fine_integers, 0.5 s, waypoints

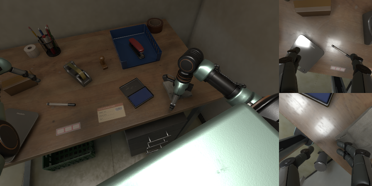R 345 -342 43, -9 12 -99, 58 -80 -15, 60, tips 0 -39 145, 12 37 147, -12 37 147. L 656 237 160, 0 0 -100, 0 -100 0, 126, tips 0 75 145, 12 -74 147, -12 -74 147. Camera 116 -35 647, 48 -26 -84, -47 -88 0
34483,-34152,4292,-28512,-9181,718,5963,0,-3933,14545,1152,3742,14665,-1151,3737,14683,65648,23650,16022,-31396,0,40,12610,0,7515,14544,1152,-7410,14652,-1151,-7410,14652

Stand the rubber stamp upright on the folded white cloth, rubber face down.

37456,-32436,6295,-31614,-12189,-2035,6013,0,-3965,14611,1151,3774,14669,-1151,3769,14687,65646,23677,16025,-31407,0,16,12610,0,7516,14544,1152,-7410,14652,-1151,-7410,14652
